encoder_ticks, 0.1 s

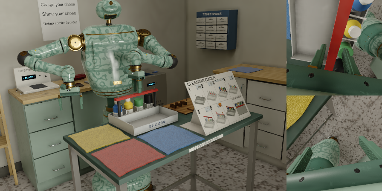R joints 13 81 -45 140 72 -87 103, 273 -333 114, 16 -4 -99, -29 -96 0, 110. L joints 63 19 -69 109 115 -137 57, 388 51 193, 1 1 -100, -97 -26 -2, 38. Torso joints 413. Base. Camera 1879 -486 610, -90 35 -27, 37 93 -5
2192,2965,1541,3640,2863,1057,3225,110,2769,2270,1259,3285,3362,492,2692,38,413,0,0,2048

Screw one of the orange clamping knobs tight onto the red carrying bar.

2192,2965,1541,3640,2863,1058,3225,110,2808,2277,1254,3294,3406,496,2707,50,413,0,0,2048
